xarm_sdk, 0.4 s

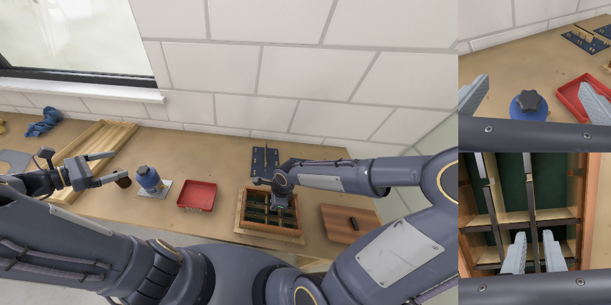R 341 -129 65, 0 0 -100, 100 -2 0, 20. L 325 448 252, 75 -55 -36, -60 -80 -3, 110. Base. Camera 50 12 672, 67 10 -74, 14 -99 0
right.set_servo_cartesian([341.4, -128.9, 64.6, -180.0, -0.1, 88.7])
right.set_gripper_position(154)
left.set_servo_cartesian([325.1, 448.0, 252.2, -174.6, -68.6, -42.1])
left.set_gripper_position(850)
base.move(0.0, 0.0, 0.0)

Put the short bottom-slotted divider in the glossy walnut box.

right.set_servo_cartesian([373.2, -126.5, 115.8, -185.7, -2.3, 79.6])
left.set_servo_cartesian([324.4, 447.9, 252.4, -174.4, -68.6, -42.3])
